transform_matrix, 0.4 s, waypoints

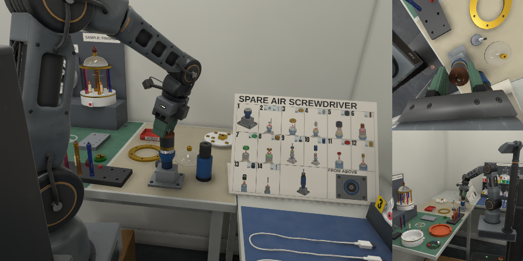R 377 -192 172, 14 27 -95, 89 -46 0, 41. Base. Camera -341 -247 447, 93 -5 -36, -4 -100 5
matrix: 0.434 0.890 0.141 0.377 0.847 -0.456 0.272 -0.192 0.306 0.001 -0.952 0.172; gripper: 0.041
base: 0.000 0.000 0.000

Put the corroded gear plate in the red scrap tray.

matrix: 0.437 0.888 0.142 0.381 0.845 -0.460 0.272 -0.191 0.307 0.001 -0.952 0.193; gripper: 0.025
